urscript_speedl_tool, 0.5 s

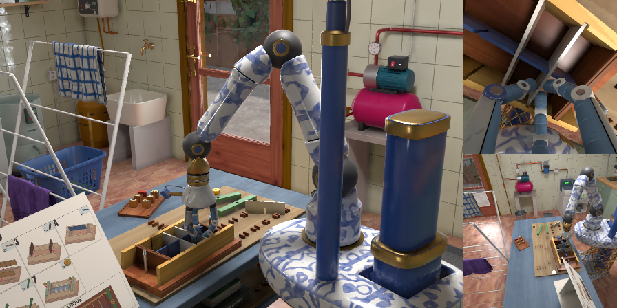R -103 706 1366, -1 100 -3, 62 3 79, 10, tips 0 -14 146, 10 7 146, -10 7 146. Base. Camera 785, -1 33 94, 100 2 0

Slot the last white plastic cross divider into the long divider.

speedl(in_tool([0.002, 0.012, -0.075, 0.00, 0.00, -0.02]), a=5)
rq_move(216)
set_thumb([0.000, -0.011, 0.002])
set_index([0.011, 0.005, 0.002])
set_middle([-0.009, 0.003, 0.002])
set_base([0.000, 0.000, 0.000])
